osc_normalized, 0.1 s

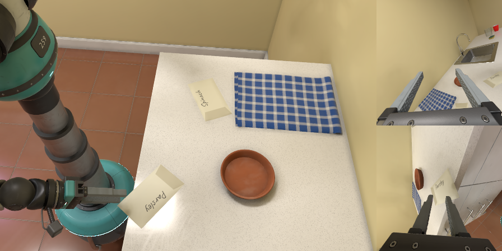R 257 -235 56, 82 26 -51, -51 -9 -86, 31. L 343 200 394, 71 -70 -7, -67 -63 -40, 80. Camera 448 -529 829, -4 56 -83, 100 8 1

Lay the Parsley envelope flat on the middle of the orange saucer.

[-0.054, -0.022, -0.022, 0.025, -0.111, 0.024, 0.23, 0.000, 0.000, 0.000, 0.000, 0.000, 0.000, -1.00]
